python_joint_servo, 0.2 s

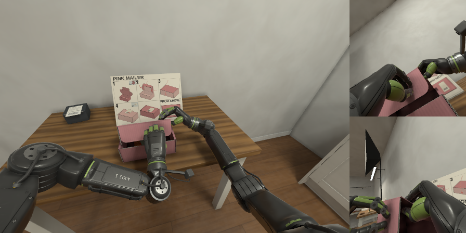R joints 38 18 -14 68 127 -60 -43, 582 -81 983, -4 99 -16, 65 15 75, 4, tips 12 31 124, 20 49 125, 5 50 124, -12 51 121, -27 50 109. L joints 85 7 -118 108 -26 -105 113, 519 -62 963, 93 -12 -36, -36 4 -93, 4, tips 15 -37 125, 21 -56 125, 3 -56 124, -12 -57 122, -27 -59 109. Torso joints 348. Base. Camera 108 -24 1333, 79 -20 -58, -25 -97 0
right.servo_j([0.671, 0.306, -0.243, 1.188, 2.218, -1.042, -0.745])
right.gripper.move(0.004)
right.move_thumb(0.012, 0.031, 0.124)
right.move_index(0.020, 0.049, 0.125)
right.move_middle(0.005, 0.050, 0.124)
right.move_ring(-0.012, 0.051, 0.121)
right.move_little(-0.027, 0.050, 0.109)
left.servo_j([1.478, 0.115, -2.064, 1.881, -0.455, -1.828, 1.980])
left.gripper.move(0.004)
left.move_thumb(0.015, -0.037, 0.125)
left.move_index(0.021, -0.056, 0.125)
left.move_middle(0.003, -0.056, 0.124)
left.move_ring(-0.012, -0.057, 0.122)
left.move_little(-0.027, -0.059, 0.109)
torso.move(0.348)
base.move(0.000, 0.000, 0.000)

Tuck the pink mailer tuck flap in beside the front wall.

right.servo_j([0.662, 0.293, -0.226, 1.168, 2.223, -1.099, -0.849])
right.gripper.move(0.000)
right.move_thumb(0.024, 0.067, 0.107)
right.move_index(0.020, 0.036, 0.119)
right.move_middle(0.005, 0.041, 0.120)
right.move_ring(-0.012, 0.049, 0.120)
right.move_little(-0.028, 0.048, 0.108)
left.servo_j([1.430, 0.150, -2.052, 1.875, -0.521, -1.780, 1.970])
left.gripper.move(0.005)
left.move_index(0.021, -0.056, 0.126)
left.move_middle(0.004, -0.057, 0.127)
torso.move(0.347)
